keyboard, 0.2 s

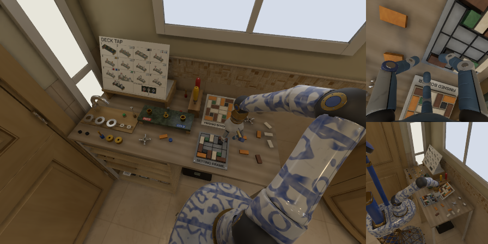R 250 707 440, 1 100 2, -93 0 36, 43, tips 0 -26 147, 31 18 148, -23 13 147. Base. Camera 751, 0 80 60, 100 0 0

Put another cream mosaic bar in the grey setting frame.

> d37 r2 w12 e5 x6 index -4 -2 -2
